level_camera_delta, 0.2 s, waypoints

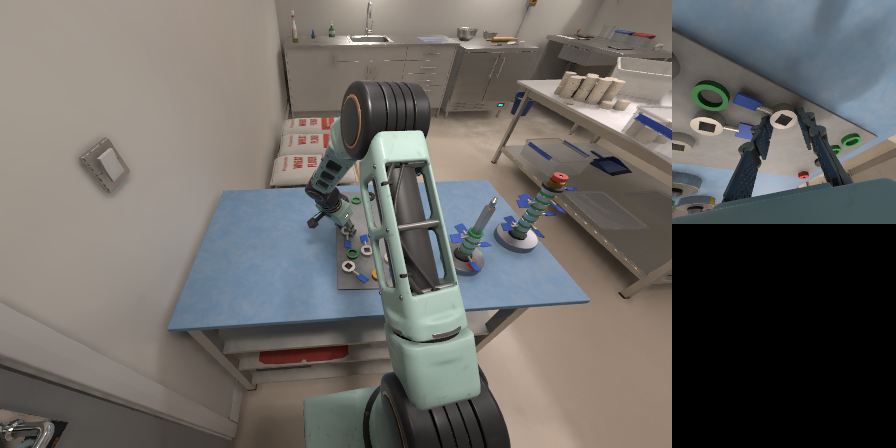R 38 645 624, 28 91 31, -75 0 66, 41. Base. Camera 680, 0 71 71, 100 0 0

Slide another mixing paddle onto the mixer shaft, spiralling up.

R500489500500500500490 B500500500
